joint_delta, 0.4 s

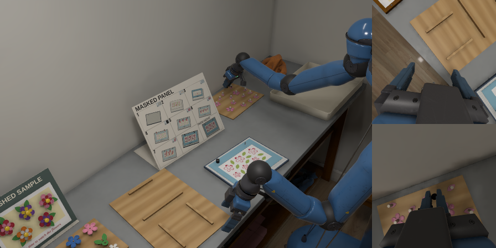R joints 46 47 52 1 -68 -2, 580 -735 55, 36 -35 -86, -70 -72 0, 15. L joints 7 15 121 2 -111 -3, 547 262 122, 42 2 -91, 5 -100 0, 94. Torso joints 598. Base. Camera 536 1093 1107, 13 -80 -59, -99 -12 -4

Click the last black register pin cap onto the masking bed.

R460372766499356502485 B500500500
